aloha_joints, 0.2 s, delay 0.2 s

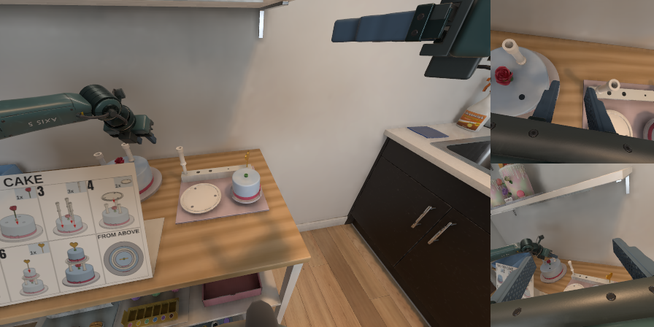R joints 71 55 -23 131 -104 59 33, 421 -130 521, 71 70 -7, 70 -71 -4, 110. L joints 109 55 -113 84 -102 54 42, 637 371 223, 60 7 -79, 12 -99 0, 37. Torso joints 445. Base. Camera 116 6 528, 80 6 -59, 7 -100 0
[1.905, 0.960, -1.976, 1.469, -1.788, 0.937, 0.736, 0.33, 1.244, 0.967, -0.402, 2.290, -1.815, 1.024, 0.569, 1.00, 0.445, 0.000, 0.000, 0.000]

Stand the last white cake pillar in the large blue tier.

[1.887, 0.815, -1.987, 1.484, -1.824, 0.929, 0.868, 0.33, 1.241, 0.967, -0.403, 2.292, -1.817, 1.022, 0.570, 1.00, 0.446, 0.000, 0.000, 0.000]
